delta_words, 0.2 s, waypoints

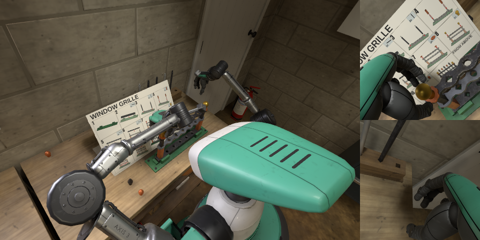R 203 633 872, 1 100 0, -35 1 94, 38, tips 15 19 125, 23 76 127, 6 69 124, -10 40 66, -21 39 59. L 19 589 504, 1 100 1, 55 0 -84, 35, tips 15 -22 124, 24 -72 125, 6 -72 125, -10 -40 66, -22 -39 59. Base. Camera 815, 11 71 69, 99 -15 0

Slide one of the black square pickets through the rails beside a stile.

R right 0 open 24t500472499i495528498m500474459r500500500l500500500 L right 0t500500500i500500500m499499500r500500499l500500500 B500500500
